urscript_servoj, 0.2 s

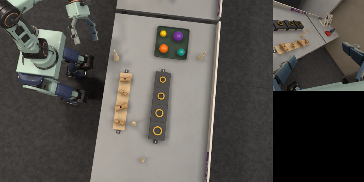R joints -96 -2 -39 126 -54 104 -104, 315 36 337, 36 -86 -35, -35 -48 81, 138. Torso joints 290. Base. Camera 609 -371 1499, -3 17 -98, 99 13 0
servoj([-1.6728, -0.0325, -0.6735, 2.1994, -0.9338, 1.8182, -1.8074])
rq_move(0)
set_torso([0.290])
set_base([0.000, 0.000, 0.0000])

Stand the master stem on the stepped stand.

servoj([-1.6301, 0.0015, -0.6908, 2.2240, -0.8770, 1.6868, -1.7001])
set_base([0.000, 0.000, 0.0004])
